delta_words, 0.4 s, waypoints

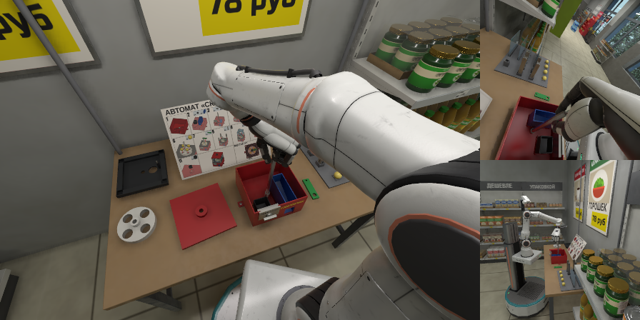R 110 493 416, -1 100 -1, 100 1 -4, 4, tips 21 48 176, 23 84 178, 9 62 96, -14 58 86, -31 57 78. Base. Camera 722, 0 77 64, 100 0 0

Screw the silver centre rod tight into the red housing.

R right 1 up 1 tipaway 1 ccw 18 close 4t501507499i500496499m499500508r500499506l501499506 B500501500
